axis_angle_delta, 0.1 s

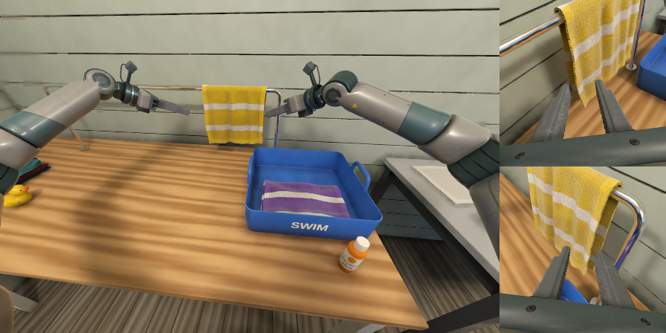R 808 -17 288, 63 62 -47, 70 -71 0, 39. L 803 356 286, 63 -62 -47, -70 -72 1, 39. Base. Head 6 36. Camera 143 11 505, 80 8 -59, 11 -99 0

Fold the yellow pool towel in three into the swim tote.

right position: 2.5 1.5 -0.3; rotation: 0.00 -0.21 -0.98 2.0
left position: 2.5 -1.5 -0.5; rotation: 0.36 -0.49 0.80 0.2
base: 0.0 0.0 0.0
head: -0.1 0.1
